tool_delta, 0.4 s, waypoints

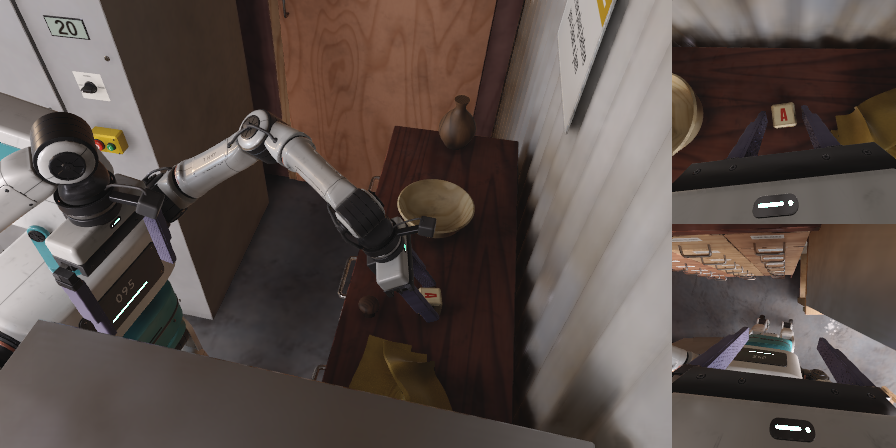R -300 609 446, 1 100 0, -40 0 -91, 128. L 152 806 559, 50 87 -2, -4 0 -100, 64. Camera 836, -2 73 68, 100 2 0

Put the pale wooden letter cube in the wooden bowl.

R500500500 L500500499500500501460
